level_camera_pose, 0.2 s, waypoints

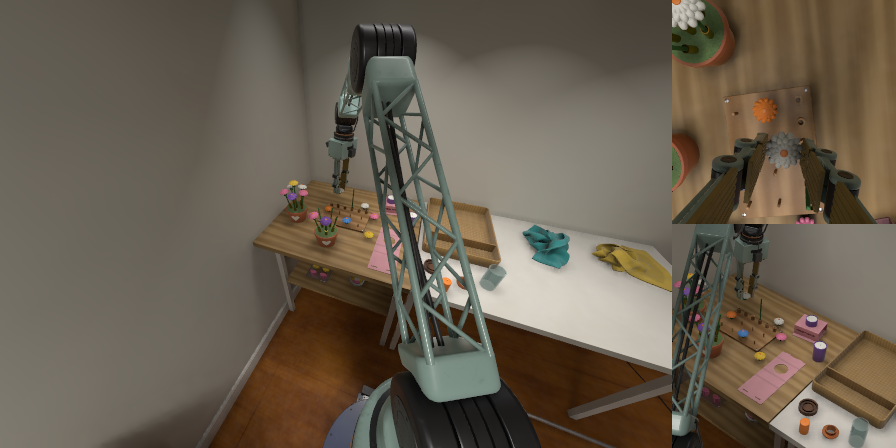R 19 584 988, -6 100 -6, 59 9 80, 42. Base. Head -28 40. Camera 740, 0 64 77, 100 0 0
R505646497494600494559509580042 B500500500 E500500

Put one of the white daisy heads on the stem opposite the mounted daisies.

R503640485492599488556515581040
